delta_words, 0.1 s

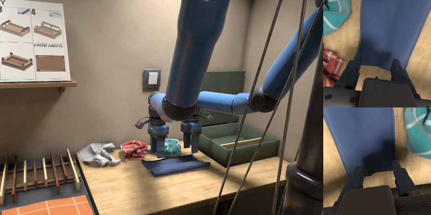R 156 484 1127, 4 100 -7, -41 8 91, 58. L 8 484 1061, 4 100 -7, 41 -8 -91, 58. Base. Camera 549, 1 26 97, 100 -5 0

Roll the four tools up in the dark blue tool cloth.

R right 5 up 5 near 42 tipaway 3 tipleft 2 open 13 L right 27 up 4 near 32 tipaway 3 tipleft 2 open 14 B500500500
